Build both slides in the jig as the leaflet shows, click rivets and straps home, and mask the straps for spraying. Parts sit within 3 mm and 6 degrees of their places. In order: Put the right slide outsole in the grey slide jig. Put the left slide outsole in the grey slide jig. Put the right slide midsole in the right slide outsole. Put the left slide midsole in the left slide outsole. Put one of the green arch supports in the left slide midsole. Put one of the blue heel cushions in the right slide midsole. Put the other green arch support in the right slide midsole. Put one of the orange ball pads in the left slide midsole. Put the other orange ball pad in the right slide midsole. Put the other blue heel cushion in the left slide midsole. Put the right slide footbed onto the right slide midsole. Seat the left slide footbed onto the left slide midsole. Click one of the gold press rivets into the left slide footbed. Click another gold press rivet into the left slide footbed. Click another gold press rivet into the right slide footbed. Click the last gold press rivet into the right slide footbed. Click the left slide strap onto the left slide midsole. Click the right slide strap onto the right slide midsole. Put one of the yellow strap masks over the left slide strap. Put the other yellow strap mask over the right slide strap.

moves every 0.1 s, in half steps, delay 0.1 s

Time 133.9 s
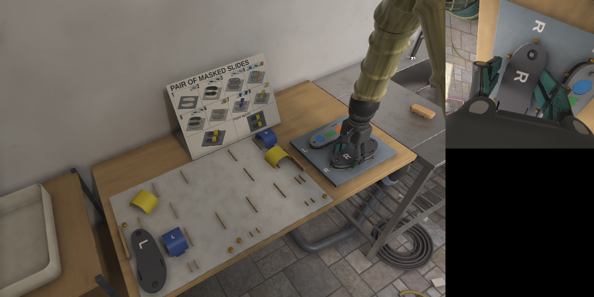C545 R600698432502600498451503587075e583532383

R458454471502502500500
R456468471
R476484484500502500500e515484484
R494498497e552490506
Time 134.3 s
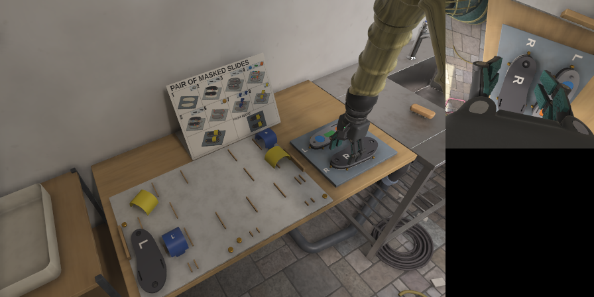C545 R594689427502600499452502588075e578525373

Re561492511
Re557494511
Re555496508
Re553498508
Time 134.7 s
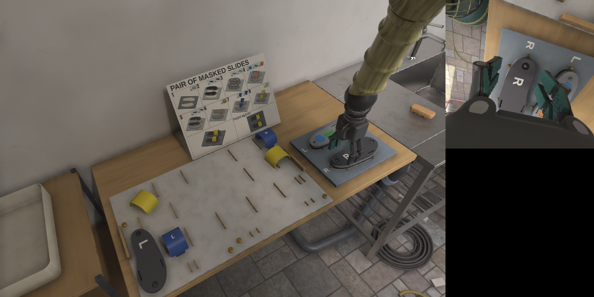C545 R593689427502600498453502588075e592523375

Re551498508
Re553500510
Re553502508
Re551502508
